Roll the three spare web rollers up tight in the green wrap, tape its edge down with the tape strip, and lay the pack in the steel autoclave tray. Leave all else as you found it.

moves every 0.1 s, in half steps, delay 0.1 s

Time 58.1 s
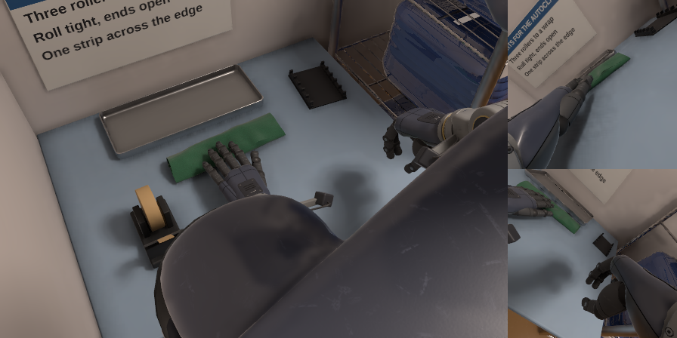C552 R565676395496600508448491585024t515528625i524566625m506566625r490540566l479539559e610659305 L492706398480590539540544419030t555396575i527356597m504346602r483355597l460377585e503666278

L486506535m500499499
L482502540m500500499
L480500538m500502502
L480498538
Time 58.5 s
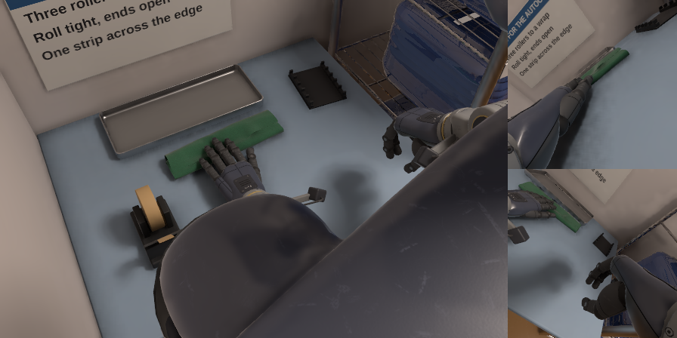C552 R564676395496600508448491585024t515528625i524566625m506566625r490540566l479539559e610659305 L489709406480590540540544420030t555396575i527356596m504346601r482355596l460377585e497666287

L483498533
L501482506
L522466476m500502502
L544468446m500500501
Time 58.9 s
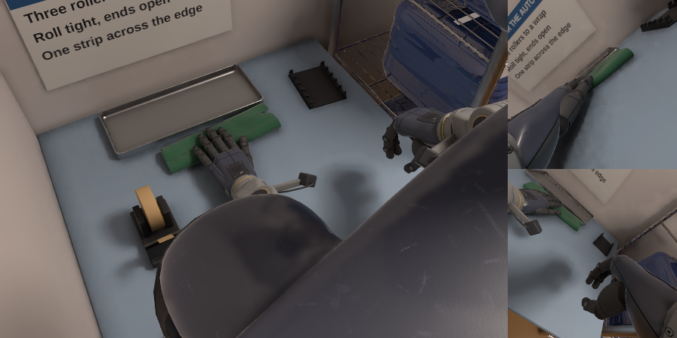C552 R564676395496600508448491585024t515528625i524566625m506566625r490540566l479539559e610659305 L487707410480590539540544419030t555396575i527356597m504347602r483355597l460377585e495666291

L558482425
L557490415496500499500
L548494413491500495500m500501500
L542496412489500496500e556482422
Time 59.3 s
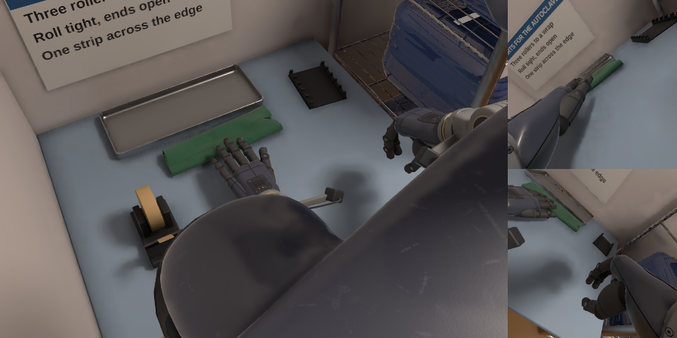C552 R565676395496600508448491585024t515528625i524566625m506566625r490540566l479539559e610659305 L498703396481590538540543419030t555396575i527356597m504346602r483355597l460377585e504666277

L539496408489500496500e555474420
L541496408489500494500m500501500
L540496414489500496500m500501500
L523498445493500497500m500496495
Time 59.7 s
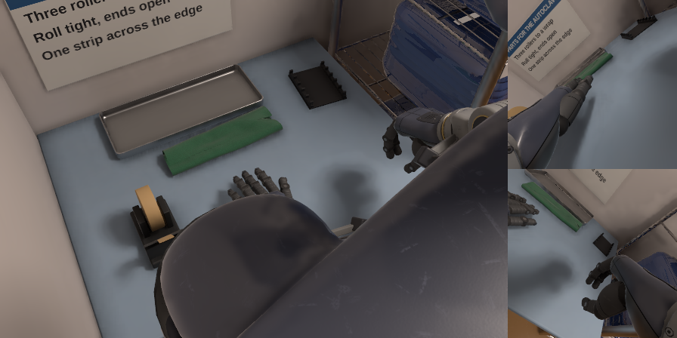C552 R565676395496600508448491585024t515528625i524566625m506566625r490540566l479539559e610659305 L507702376485594531541534416028t555396575i527356597m504351607r483355597l460377585e515660259

hold
hold
hold
hold
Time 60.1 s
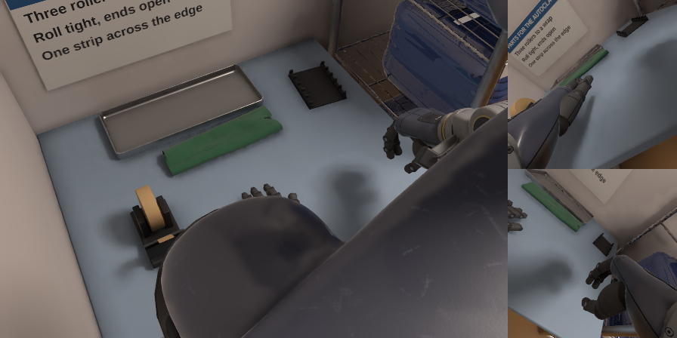C552 R565676395496600508448491585024t515528625i524566625m506566625r490540566l479539559e610659305 L510702369486595528542531415028t555396575i527356597m504350606r483355597l460377585e518657254

Lm500501500
L495488517493498497500m500497496
L484470549482498491500
L478460573473500486500
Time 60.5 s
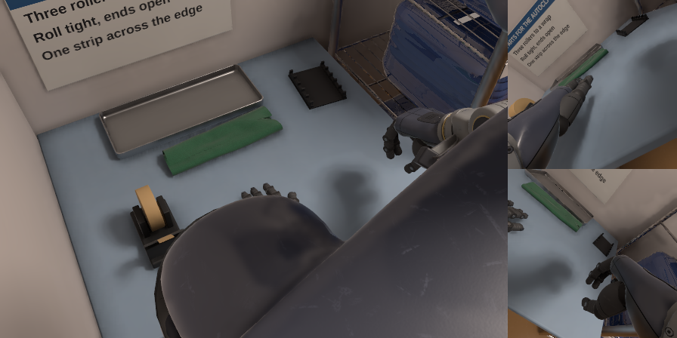C552 R565676395496600508448491585024t515528625i524566625m506566625r490540566l479539559e610659305 L510701370487596526543529414027t555396575i527356597m504352608r483355597l460377585e516658256

L479460577469502485500
L478460573469502487500
L478458573471500487500e403488657
L476460573471500485500
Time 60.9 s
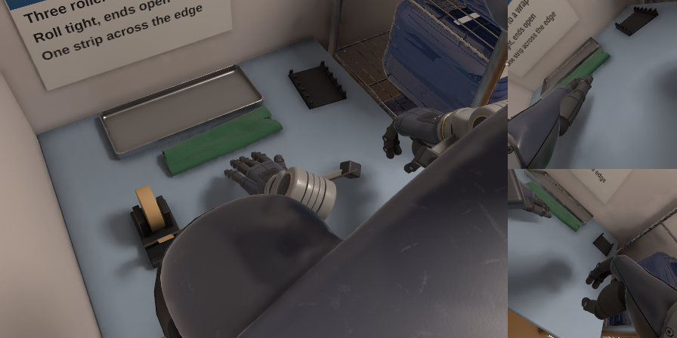C552 R564676395496600508448491585024t515528625i524566625m506566625r490540566l479539559e610659305 L504692388498600502544503410028t555396575i527356597m504350606r483355597l460377585e491665296

L474464573473500484500
L470470574476500488500
L468476574478500488500
L469482568480500487500
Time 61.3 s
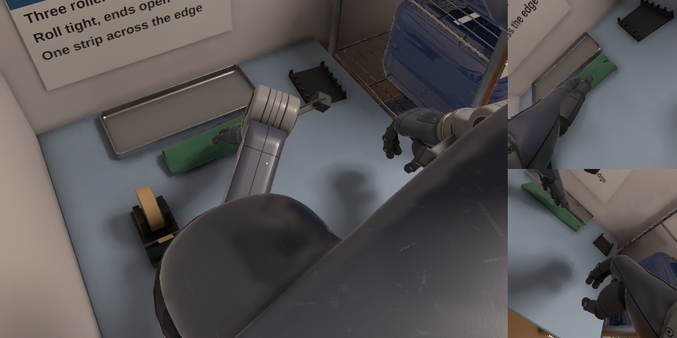C552 R565676395496600508448491585024t515528625i524566625m506566625r490540566l479539559e610659305 L499685402507598483544482412028t555396575i527356597m504350606r483355597l460377585e483657317

L472490560482500491500
L479502542489500494500
L489516518
L496526503
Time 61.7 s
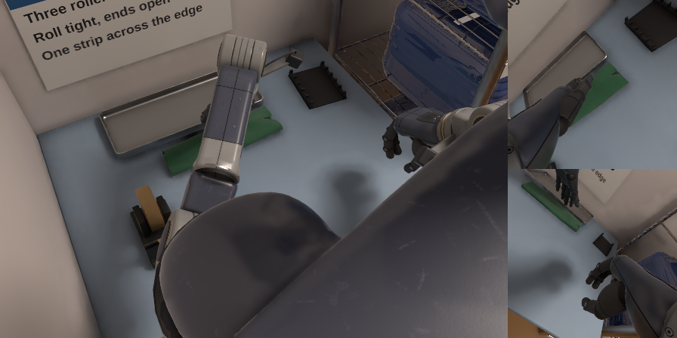C552 R565676395496600508448491585024t515528625i524566625m506566625r490540566l479539559e610659305 L493684415515594469541466416028t555396575i527356597m504350606r483355597l460377585e480645333

L499532496
L503524493500500500500
L506508487
L507498483
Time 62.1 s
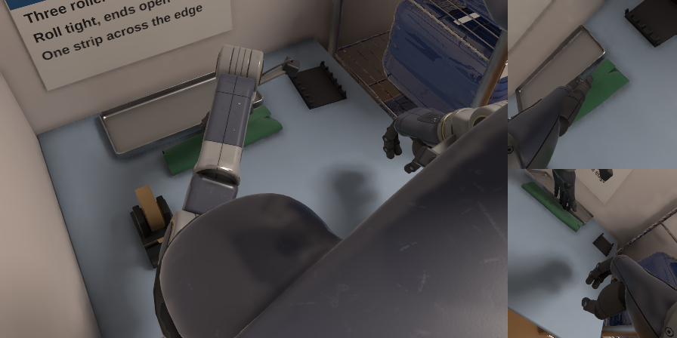C552 R565676395496600508448491585024t515528625i524566625m506566625r490540566l479539559e610659305 L494689414515594469541466416028t555396575i527356597m504350606r483355597l460377585e481647331

L507492481m500497495
L507488483m500501500
L509490480m500497496
L508492478
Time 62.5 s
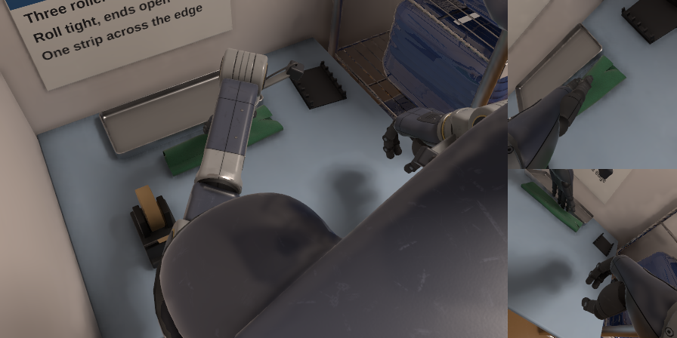C552 R565676395496600508448491585024t515528625i524566625m506566625r490540566l479539559e610659305 L495688411515594470541466416028t555396575i527356597m504350607r483355597l460377585e481649329

L510494478m500495493
L510494478
L510492476m500501500
L512484474m500501500
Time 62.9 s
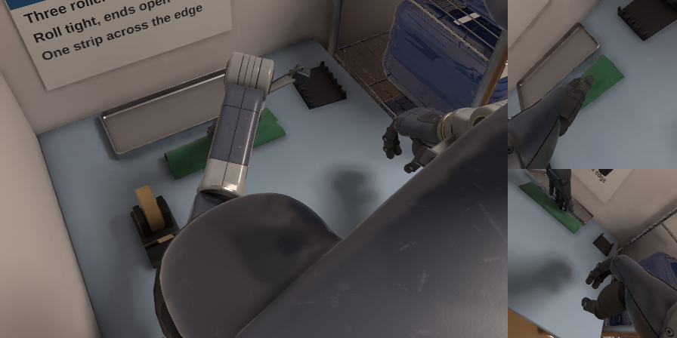C552 R565676395496600508448491585024t515528625i524566625m506566625r490540566l479539559e610659305 L497687406515594470542466416028t555396575i527356597m504349606r483355597l460377585e482652326

L513474469m500497496
L518472460m500494493
L527480445e501518471
L527490445
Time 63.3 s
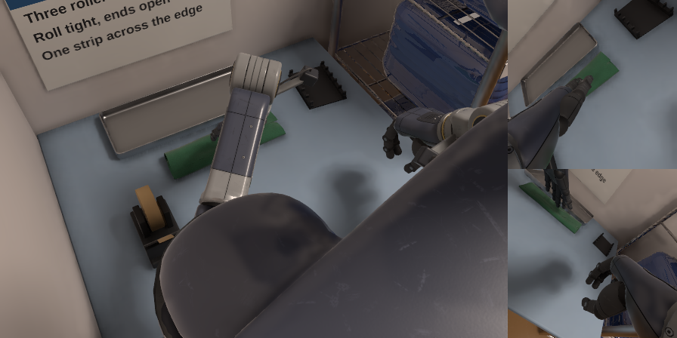C552 R565676395496600508448491585024t515528625i524566625m506566625r490540566l479539559e610659305 L500682400515594470542466416028t555396575i527356597m504351607r483355597l460377585e482653323

L515496469
Lm500501500
hold
Lm500501500
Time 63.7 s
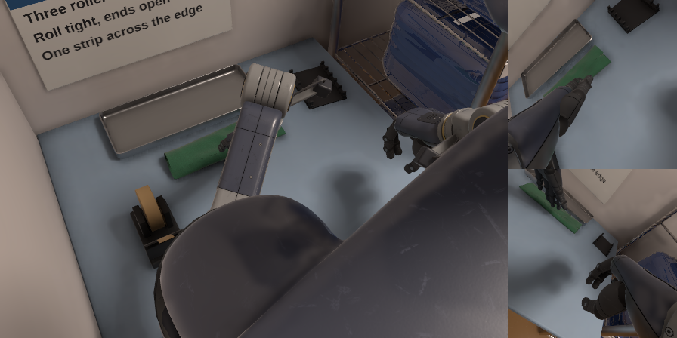C552 R565676395496600508448491585024t515528625i524566625m506566625r490540566l479539559e610659305 L504681393515594470542466416028t555396575i527356597m504350606r483355597l460377585e483656319

L500498498m500495493
hold
L499498496
hold
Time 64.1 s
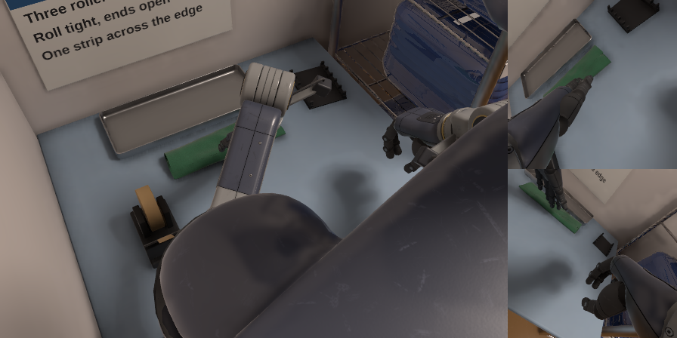C552 R565676395496600508448491585024t515528625i524566625m506566625r490540566l479539559e610659305 L504681393515594469541466416028t555396575i527356597m504351607r483355597l460377585e483656319

hold
hold
R463504522498494500500t500506500i500495500m500495500 L481498497m500501500
R427510547498488500500 L465498498m500497496
R412512558498486498500t500506500i500495500m500495500 L457502499
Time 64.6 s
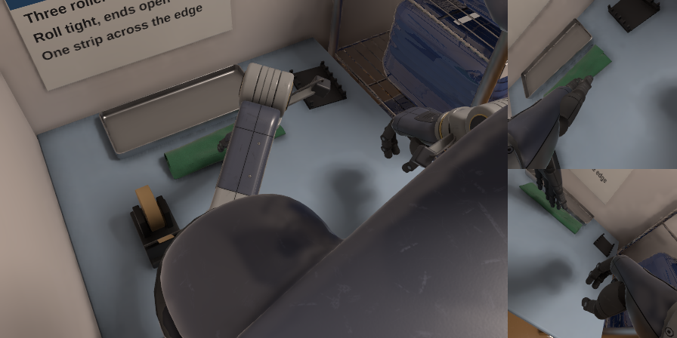C552 R562677397496600507447491584022t515528625i524565625m506565625r490540566l479539559e608661309 L503681393515594469541466416028t555396575i527356597m504351607r483355597l460377585e482656319

R414510555498486498500t500505500i500495500m500495500 L457502499
R414508553500486498500t500505500i500495500m500495500 L459500497
R416510553500486498500t500501500i500499500m500499500 L463498496
R416510553500486500500t500507498i499497499m500497499r500500499l500500499 L463500496
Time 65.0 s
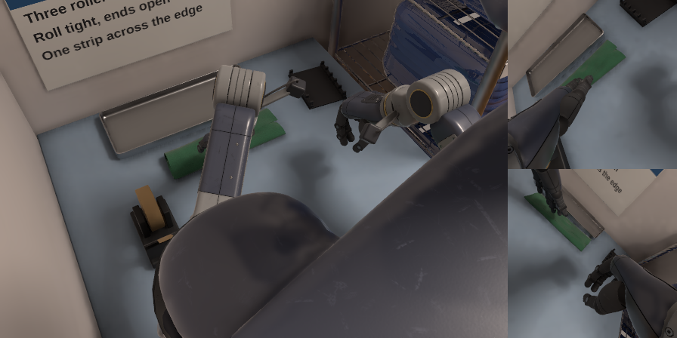C552 R542680410497600505438494578007t515536625i524558626m506558625r490540566l479539559e598666330 L493681393515594469541466416028t555396575i527356597m504350607r483355597l460377585e480656317

R416510553500486500500t500501500i500499500m500499500r500501500l500499500 L459500497
R416510553498486500500t500506498i500497499m500497499r500500499l500500499 L459500497
R416510555498486500500t501510497i499495499m500495498r500500497l500500498 L459500497
R416512555500486500500t500498500i500499500m500500501r500500501l500500501 L461500497
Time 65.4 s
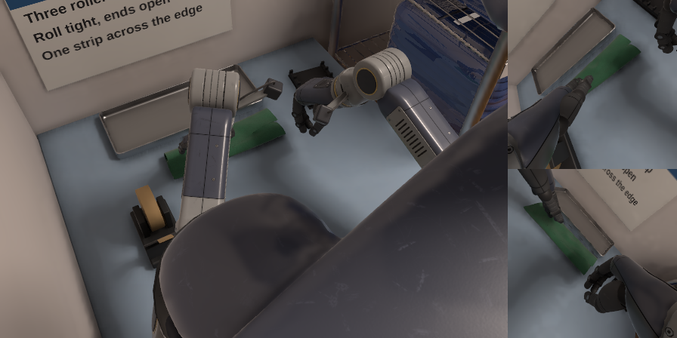C552 R521683423497600502429496570000t515541623i523556625m506555625r490540565l479539559e583663351 L483681392515594469541466416028t555396575i527356597m504350606r483355597l460377585e478656315

R418512553500486500500m500502501 L461500498
R427514547500488500500m500502501r500500502 L467504497
R442518538500490502500 L473510498
R467528520 L486522498
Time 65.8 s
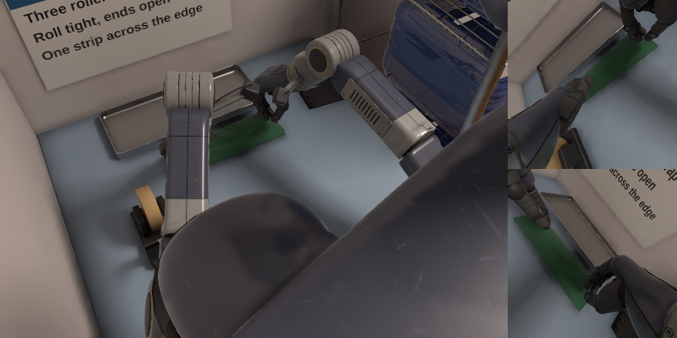C552 R505685433499600501423498563002t515538624i523555625m506556625r490540566l478539560e575657361 L475682392515594469541466416028t555396575i527356597m504350606r483355597l460377585e476656314

R491534506 L495530497
R502534498 L501530496
R505528495 L504526497
R506516489500500500500 L503516495
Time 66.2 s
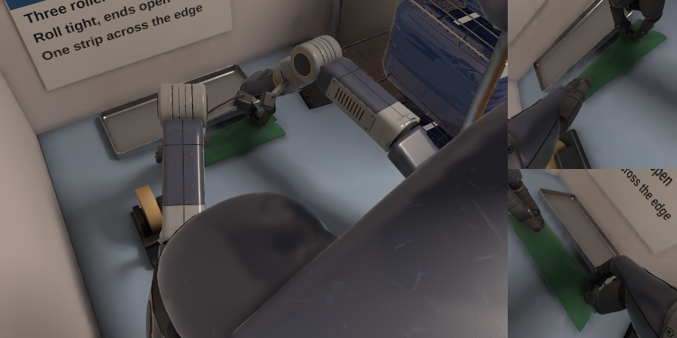C552 R500692436498600501421497561003t515538624i523555625m506556625r490540566l478539560e573656363 L473688392515594469541466416028t555396575i527356597m504350606r483355597l460377585e477657312

R509504484 L505506493
R511500480 L505500491m500496495
R510500478 L505498491m500500499
R508498478 L505498491m500496493
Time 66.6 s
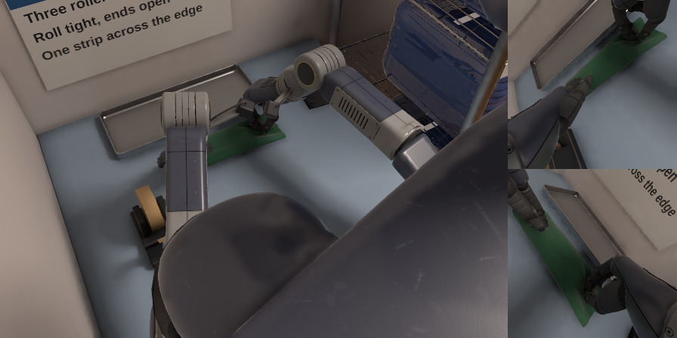C552 R502694433498600501421497561003t515538624i523555625m506556625r490540566l478539560e575658361 L474690391515594470541466416028t555396575i527356597m504349606r483355597l460377585e478658310

R511498480 L505498491m500500499
R511500480 L504500489m500496495
R509496482 L505496491
R506474487 L505476493m500496495
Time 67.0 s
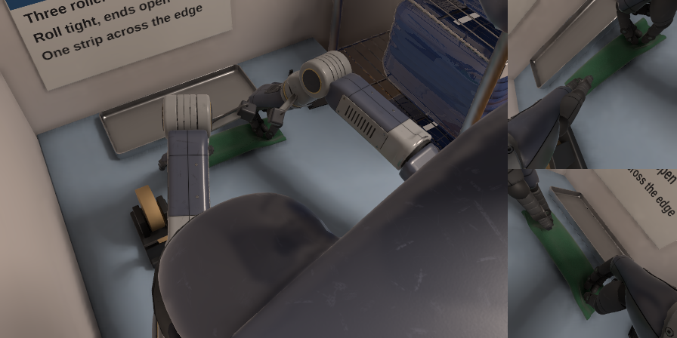C552 R504694429498600501421497561003t515538624i523555625m506556625r490540566l478539560e577660357 L475690389515594469541466416028t555396575i527356597m504351607r483355597l460377585e479659309

R509456492500502500500t500495500i500505500m500505500 L507458495e486490511
R527454491500506500500t500489500i500511500m500511500 L518458497m500501500
R551462489502512502500 L529470501m500497496
R573470486503518504500m500506500 L543480505
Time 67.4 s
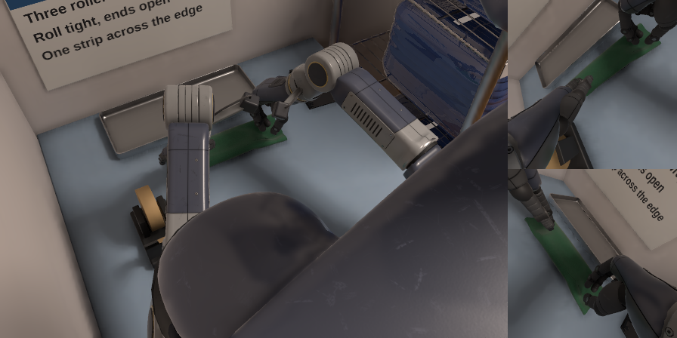C552 R507687427498600502422497563012t515533624i523560625m506561625r490540566l478539560e578660356 L477684388515594470542466416028t555396575i527356597m504350607r483355597l460377585e477658310

R584474484503524504500 L554486505
R590476481502524502500 L556490505
R584478482502522502500 L550492506
R551486489500514500500 L529494503
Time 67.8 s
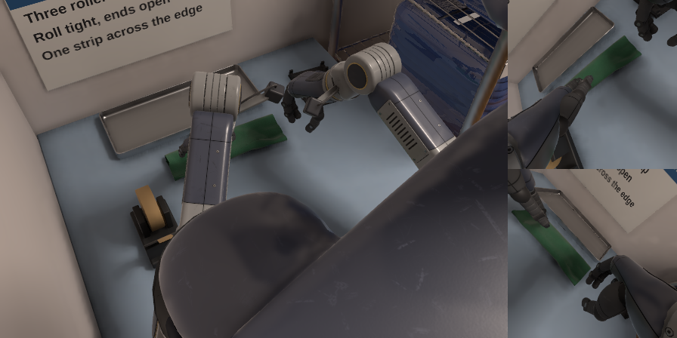C552 R524681424496600505434494575024t515527624i523566625m506567625r490540566l478539560e586664347 L487680390515594469541466416028t555396575i527356597m504350606r483355597l460377585e479657314

R516496497 L510498500m500501500
Lm500497496
R498500498500500500500 Lm500496495
hold
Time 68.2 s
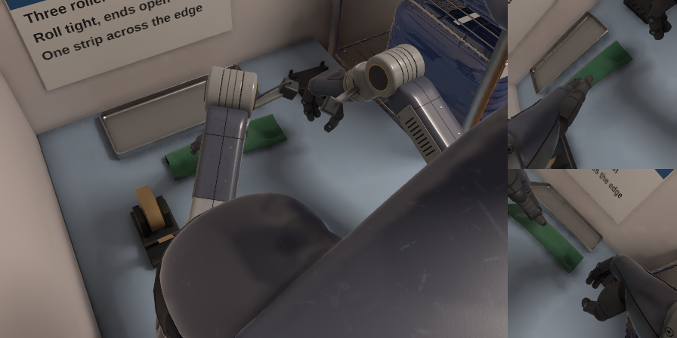C552 R531679423496600505439493579025t515527624i523566625m506567625r490540566l478539560e589665344 L491680391515594469541466416027t555396575i527356597m504352608r483355597l460377585e480657315

R502498498t500495500i500505500m500505500 L500500502502500502500
R502498500i500506500 L502506526509500505500
R504498501502500502500 L505514554513500506500
R505500503 L503518566515500508500m500501500
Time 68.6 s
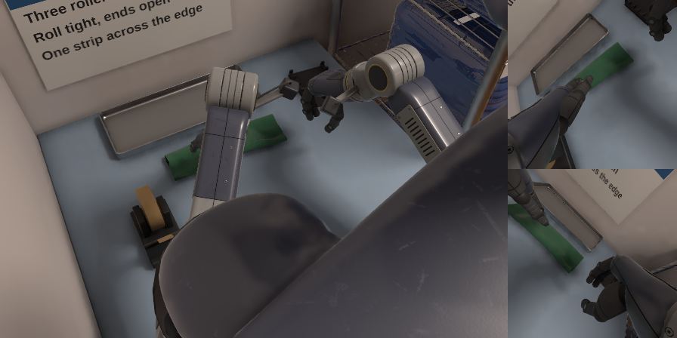C552 R531679423496600505439493579032t515524624i523570625m506570625r490540566l478539560e589665343 L491681393514595472542469415028t555396575i527356597m504350606r483355597l460377585e480656316

R504500501502500502500 L503518566517500507500m500497496
R504498501502500502500 L504520550515500506500m500496495
R504498501502500502500 L504524534511500504500
R504498499502500502500 L501528516
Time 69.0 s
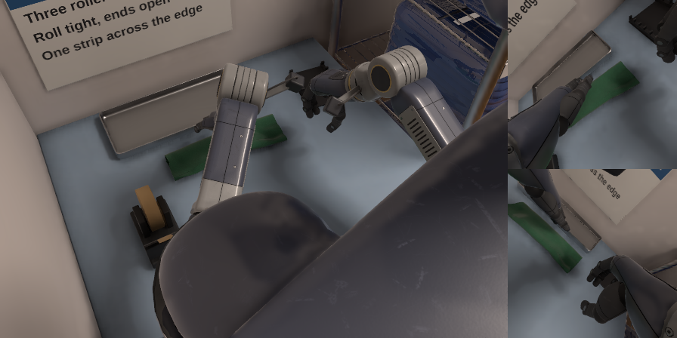C552 R531679424494600507439491579035t515522624i523572625m506572625r490540566l478539560e589665343 L491685408509598482543480412028t555396575i527356597m504351607r483355597l460377585e480654321

R506500499502500502500 L501530504
R506500501502500502500 L502532498
R504498501502500502500 L501530496
R504498501502500502500 L506518487m500501500
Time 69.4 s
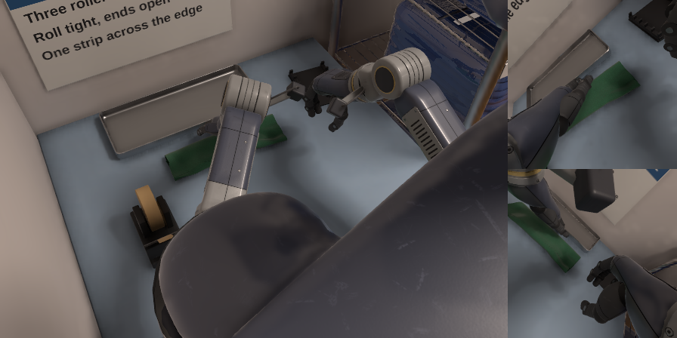C552 R533679425493599509439489578035t515522624i523572625m506572625r490540566l478539560e590665342 L492693410508598484543482412028t555396575i527356597m504350606r483355597l460377585e482655319

R504500501502500502500 L510504478m500497496
R504500501502500502500 L512498474m500496495
R504498501502500502500 L511500472m500494493
R504498501502500502500 L512500474m500495494
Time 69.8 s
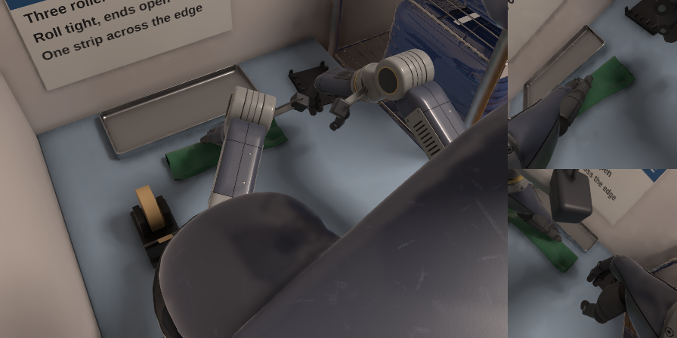C552 R533679425492599510439487578035t515522624i523572625m506572625r490540566l478539560e591665341 L494694406508599485543483412028t555396575i527356597m504350606r483355597l460377585e483658315

R504498499502500502500 L512496476m500499498
R504500499502500502500 L506476487m500499497e492498501
R504500501502500502500 L499458494500500502500m500499497
R502500502502500502500 L494462479507500505500m500500499
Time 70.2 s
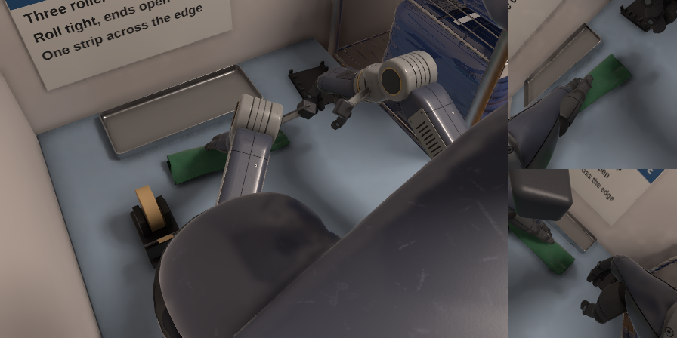C552 R534679426490599512439485578035t515522624i523572625m506572625r490540566l478539560e591666340 L496692402508599485543483412028t555396575i527356597m504349606r483355597l460377585e483659313

R495500497503500504500 L492480455513500506500m500501500
R468502481505504503500 L490500427520500509500m500497496
R441506465507508503500 L490514408527500514500
R430510461506510501500 L507522410527500514500
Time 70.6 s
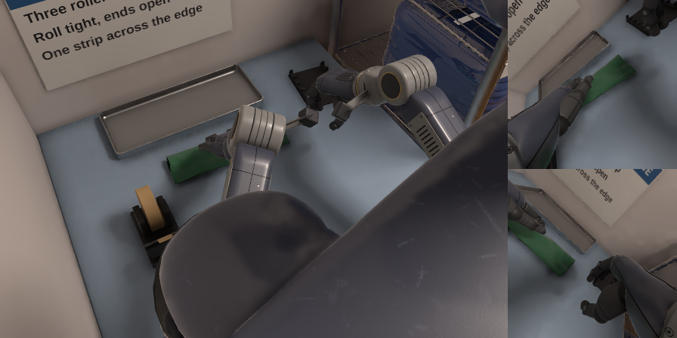C552 R529680424488598514441482579035t515522624i523572625m506572625r490540566l478539560e592666338 L493688391502600497544497410027t555396575i527356597m504351608r483355597l460377585e493665292

R431510463504512501500 L523528419522500510500
R429510465505512503500 L533536421522500510500
R425512464505510503500 L537540419522500512500e609448364
R424512460505510503500 L540540416522500512500
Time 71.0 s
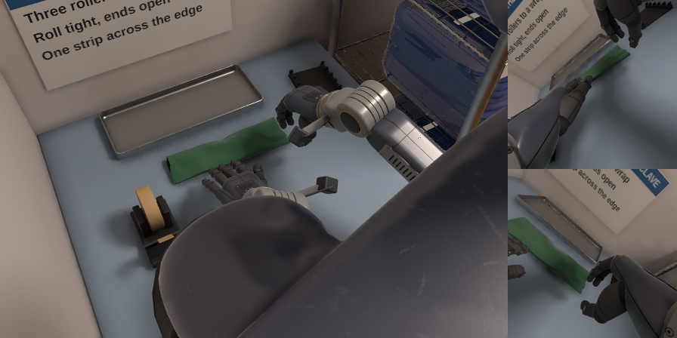C552 R516682417489598518448478582035t515522624i523572625m506572625r490540566l478539560e591666338 L497694376494599514544515411028t555396575i527356597m504350606r483355597l460377585e513663268

R424510460505510505500 L538540416520500513500
R424510460505510503500 L529528442514500508500
R427510462505510503500 L517512479
R451508476505508503500
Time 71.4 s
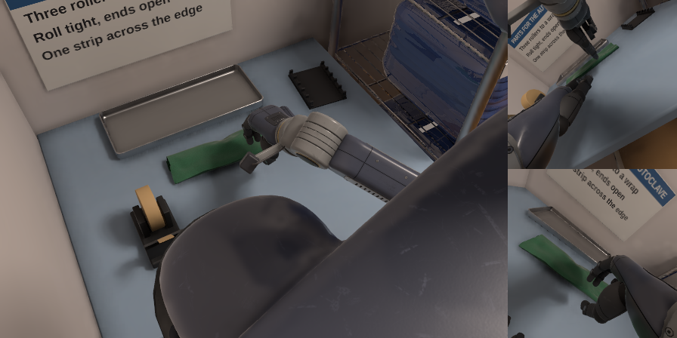C552 R497685407488596523455474586035t515522624i523572625m506572625r490540566l478539560e583664343 L505701360486595528542531415028t555396575i527356597m504350606r483355597l460377585e532648246

R482504491 L500502500
hold
hold
hold
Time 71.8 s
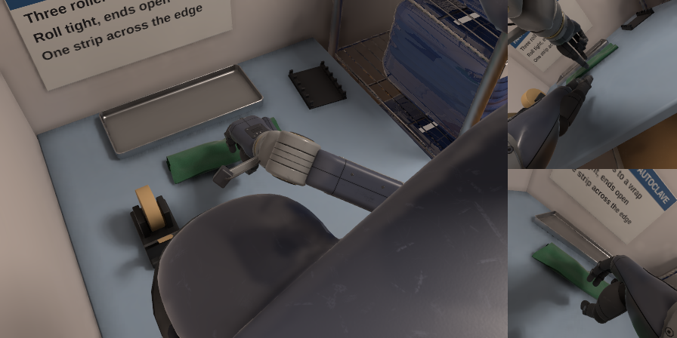C552 R492686405487596525458472586035t515522624i523572625m506572625r490540566l478539560e582664343 L505702360486595528542531415028t555396575i527356597m504350606r483355597l460377585e531648246

hold
hold
L502500502
hold
